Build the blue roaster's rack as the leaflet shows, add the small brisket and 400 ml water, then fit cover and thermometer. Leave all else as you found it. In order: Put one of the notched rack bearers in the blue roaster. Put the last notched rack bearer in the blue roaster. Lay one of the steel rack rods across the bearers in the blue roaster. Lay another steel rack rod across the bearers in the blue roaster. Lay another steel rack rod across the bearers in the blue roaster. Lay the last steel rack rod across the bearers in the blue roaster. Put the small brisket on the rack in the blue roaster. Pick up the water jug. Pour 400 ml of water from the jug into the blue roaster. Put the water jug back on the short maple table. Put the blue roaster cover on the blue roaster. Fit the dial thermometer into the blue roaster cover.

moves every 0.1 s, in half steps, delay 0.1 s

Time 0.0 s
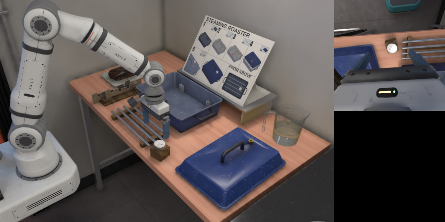C535 R488696494500600500438500579110e412585479

hold
B504500500
B513500499
B524500498
B533500497
B538500496
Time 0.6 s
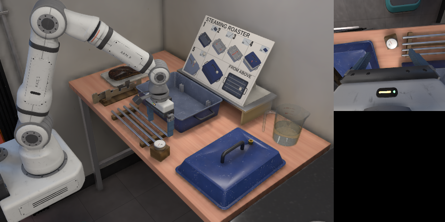C535 R494696498501600500438500579110e416585483

B538500495
B534500494
B525499494
B513499495
hold
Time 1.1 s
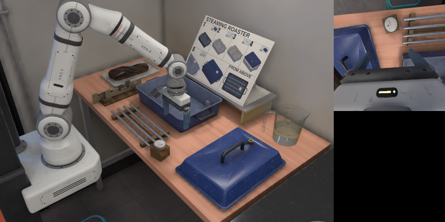C535 R507696508500600500439500579110e430585493

hold
hold
hold
hold
R488500518500500500496 B500500500
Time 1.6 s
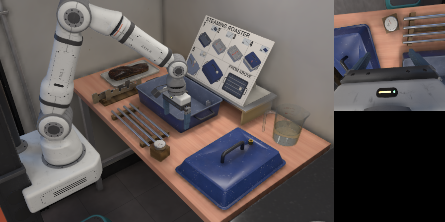C535 R507696508500600500439500579110e431585494

R475502541500500500489
R459504564
R449506579500500500491
R443506587500498500500
R441506590500498500493
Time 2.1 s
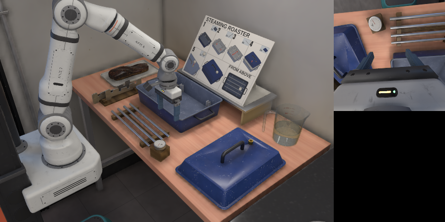C535 R498697522501600500439501579092e427584497

R441506590
R442506591502500501492
R442506591
R442506591502500501493
R441506590502498501500
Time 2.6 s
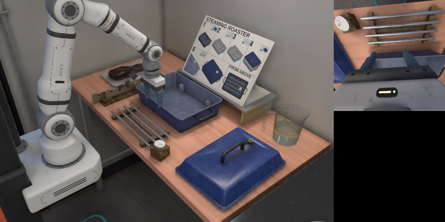C535 R482699546501600499438501579073e422583503

R442506591502498501493
R442506591
R442506591502500501493
R442506591
R442506591500498500492
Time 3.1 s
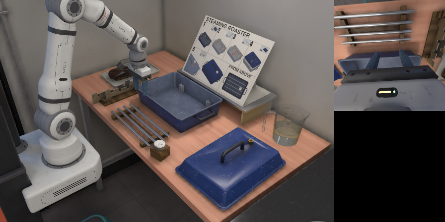C535 R467700570500600500438500578057e420584512

R442506591
R442506591502500501493
R442506591502500501500
R442506591502500501493
R445506588
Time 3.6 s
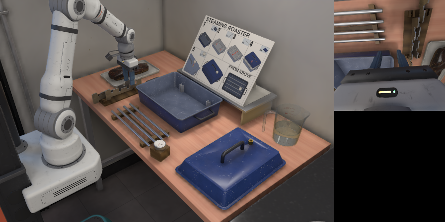C535 R451702594501600500437501578038e418588525

R449506582502498501497
R459504567
R471504546
R484502523
hold
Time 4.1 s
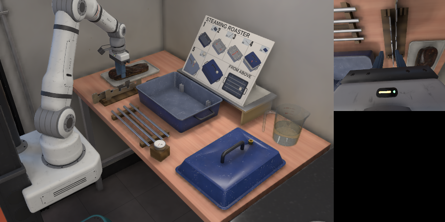C535 R440703612500600500437500577032e416594537

hold
hold
hold
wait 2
R505518506500500500489
R509538511500500500481
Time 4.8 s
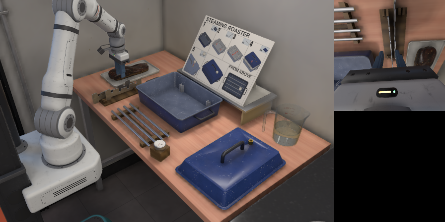C535 R440704612500600500437500577032e415594538

R511552512
R510552510500498500500
R507546505
R503538502
R500522500
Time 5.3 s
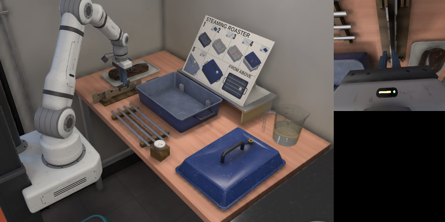C535 R443716615500600500436500577013e419599545

hold
hold
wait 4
R500510500
R499520502
R499528502
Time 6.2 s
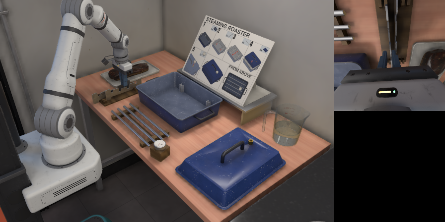C535 R443719615500600500436500577013e419601547

R500528500
R498528499
R500524500500500500487
R499516502
hold
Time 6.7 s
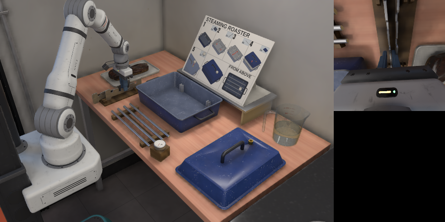C535 R442726615500600500436500577013e420604550

hold
R500500500
hold
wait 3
R500476500
R500448500
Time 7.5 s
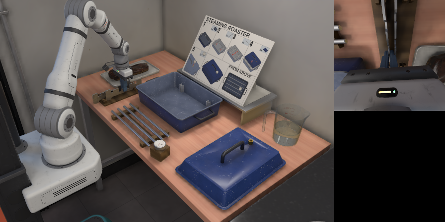C535 R442726615500600500436500577004e420604551

R502418497
R508402491
R532408478
R556424461500502500500
R575448447
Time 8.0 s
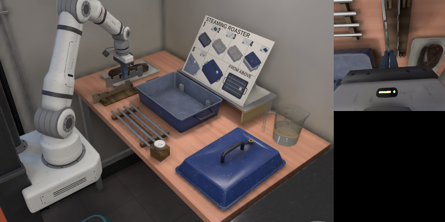C535 R447705612500600500436500577004e418596540

R585466439
R589474437
R590476435
R588478434498502499500
R590480435
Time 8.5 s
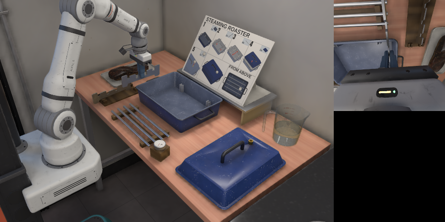C535 R470697596500600500437499577004e424592529

R592484437500502500500
R590486435
R590488435
R590490435
R592494437499502497500
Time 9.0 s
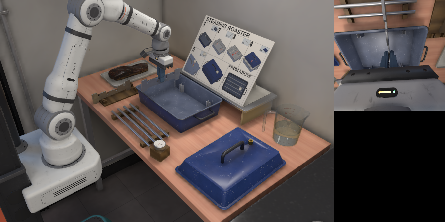C535 R494693578499600500438499578004e433591522

R590494435
R589496437
R581498441500502500500
R561506457
R537514474
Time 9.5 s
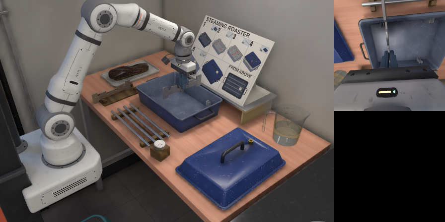C535 R517693562500600500439499579004e444595517

R515510489
hold
R498498499
hold
hold
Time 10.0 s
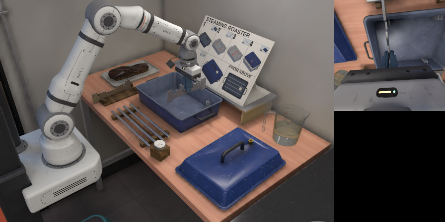C535 R520695560500600500439500579004e447596517

hold
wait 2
R512514511501500498500
R525534520503500495500
R529558522503500495500
R523568516
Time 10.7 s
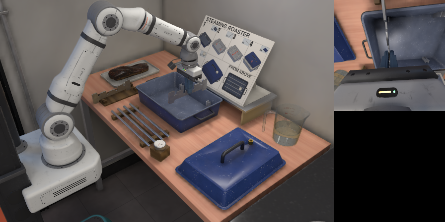C535 R522698562501600501439500579004e450599518

R512570508501500498500
R503566502
R498558499
R498550499
R498546499
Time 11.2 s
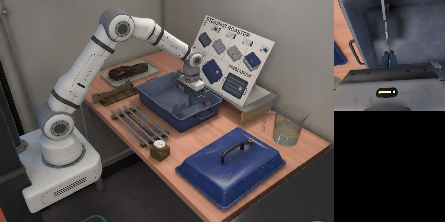C535 R525716564503600502439500579004e457606523

R500540500
R500534500
R500524500
R498512499
R498504499
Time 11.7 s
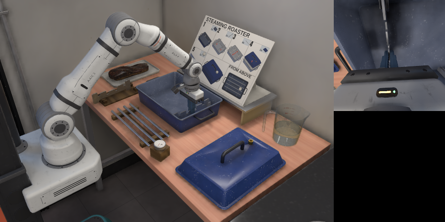C535 R526727564503600502439500579004e461610525

hold
hold
R500498500
hold
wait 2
R500500500500500500514
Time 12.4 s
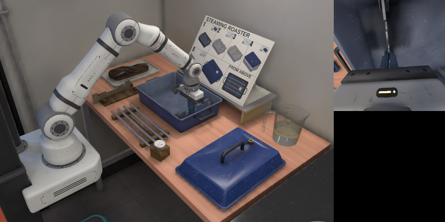C535 R525727564503600502439500579004e461610525

hold
hold
hold
hold
hold
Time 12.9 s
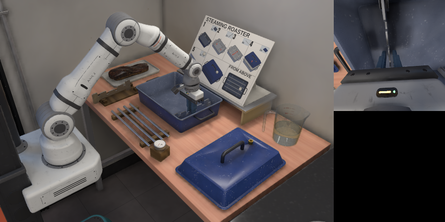C535 R525727564503600502439500579018e461610525

hold
R498478499
R498454499
R494426501
R486414507500500500503
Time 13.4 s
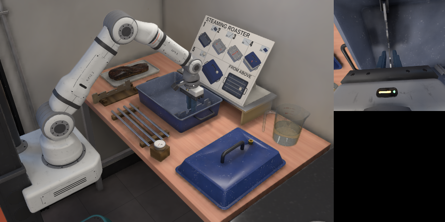C535 R525721564503600502439500579018e459608524

R458424520
R427448533
R407474541
R402490544499500502500
R400498543
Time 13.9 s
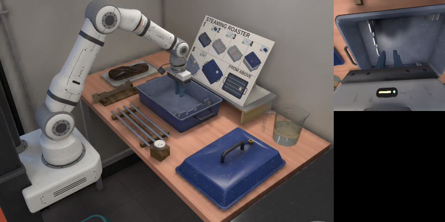C535 R509706571503600502439500579021e446598523

R399498545499500502503
R399496545
R402496544501500503505
R402498544
R402498544499500502500
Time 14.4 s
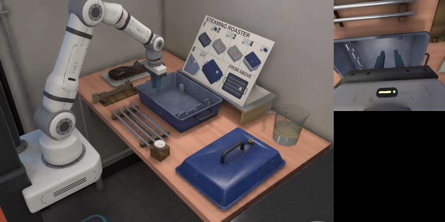C535 R483706583502600502439500579026e433593525

R400496543
R400496543499500502503
R402496544
R401498546501500503500
R401496546501500503500
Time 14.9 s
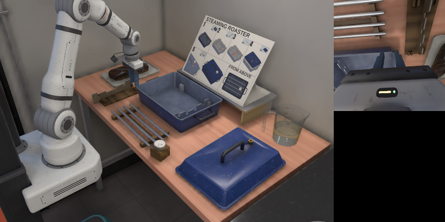C535 R456705595502600501439501579029e421590528

R402496544501500503503
R406496542
R411498541499500502500
R430498532
R449498521
